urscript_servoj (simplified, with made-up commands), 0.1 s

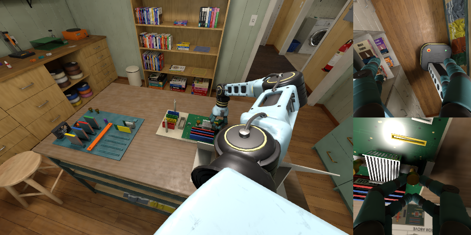R joints 72 103 -108 73 -68 70 -68, 210 -641 74, -11 19 -98, -86 -51 0, 19, tips 18 -16 130, 19 19 131, -19 6 127, -19 -6 127. L joints 99 104 -96 139 -90 93 -55, 300 356 231, 0 0 -100, 0 -100 0, 112, tips 19 66 131, 19 -66 131, -19 -66 131, -19 66 131. Torso joints 755. Base. Head -55 44. Camera 99 -69 659, 41 -59 -70, -82 -57 0
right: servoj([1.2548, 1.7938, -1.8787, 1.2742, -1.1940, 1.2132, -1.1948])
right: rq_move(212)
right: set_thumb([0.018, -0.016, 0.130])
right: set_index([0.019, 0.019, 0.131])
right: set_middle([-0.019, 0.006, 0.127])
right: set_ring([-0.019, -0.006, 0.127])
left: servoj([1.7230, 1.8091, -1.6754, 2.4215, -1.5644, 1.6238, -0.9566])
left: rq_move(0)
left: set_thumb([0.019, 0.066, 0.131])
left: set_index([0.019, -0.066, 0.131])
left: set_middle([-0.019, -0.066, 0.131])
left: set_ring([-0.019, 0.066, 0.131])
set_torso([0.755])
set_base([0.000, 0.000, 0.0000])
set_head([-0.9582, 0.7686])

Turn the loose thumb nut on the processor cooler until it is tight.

right: servoj([1.2923, 1.8422, -1.9203, 1.2931, -1.0866, 1.1314, -0.6551])
right: rq_move(246)
right: set_thumb([0.018, -0.003, 0.126])
right: set_index([0.019, -0.003, 0.123])
right: set_middle([-0.019, -0.001, 0.123])
right: set_ring([-0.019, 0.002, 0.123])
left: servoj([1.7218, 1.8111, -1.6767, 2.4212, -1.5662, 1.6218, -0.9590])
set_base([0.000, 0.000, -0.0001])
